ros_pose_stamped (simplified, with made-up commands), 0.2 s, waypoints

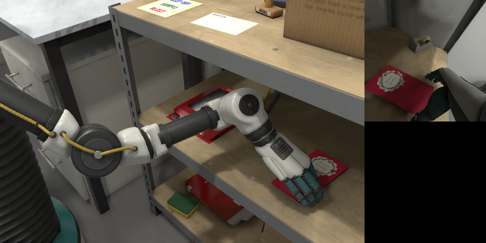R 644 -596 30, 27 -2 -96, -5 -100 1, 96, tips 15 -11 123, 21 103 125, 4 107 125, -13 107 121, -28 105 102. Camera 118 -886 619, 49 65 -58, 75 -65 -9
pose: {position: {x: 0.6437, y: -0.5960, z: 0.0304}, orientation: {x: 0.990, y: -0.024, z: 0.138, w: 0.009}}
gripper: {position: 0.0960}
thumb: {thumb_x: 0.0148, thumb_y: -0.0112, thumb_z: 0.1230}
index: {index_x: 0.0212, index_y: 0.1026, index_z: 0.1253}
middle: {middle_x: 0.0041, middle_y: 0.1069, middle_z: 0.1252}
ring: {ring_x: -0.0126, ring_y: 0.1067, ring_z: 0.1214}
little: {little_x: -0.0282, little_y: 0.1046, little_z: 0.1021}

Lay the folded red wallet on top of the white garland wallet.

pose: {position: {x: 0.5521, y: -0.5913, z: 0.0423}, orientation: {x: 0.990, y: -0.024, z: 0.138, w: 0.008}}
thumb: {thumb_x: 0.0148, thumb_y: -0.0112, thumb_z: 0.1233}
index: {index_x: 0.0208, index_y: 0.1060, index_z: 0.1244}
middle: {middle_x: 0.0041, middle_y: 0.1063, middle_z: 0.1252}
ring: {ring_x: -0.0126, ring_y: 0.1050, ring_z: 0.1214}
little: {little_x: -0.0278, little_y: 0.1043, little_z: 0.1022}
